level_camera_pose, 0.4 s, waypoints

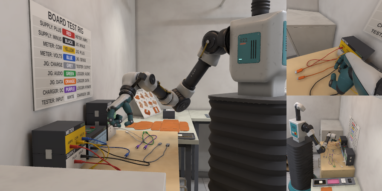R -75 190 873, 25 90 -35, -82 0 -57, 6, tips 17 32 106, 18 63 108, 7 44 74, -10 40 66, -22 39 59. Base. Camera 1198, 0 8 100, 100 1 0
R481548468525590465418500443006t500500500i500500500m500500500r500500500l500500500 B500500500

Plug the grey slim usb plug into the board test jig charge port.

R490549470538590480454500411007r500500499l501500500
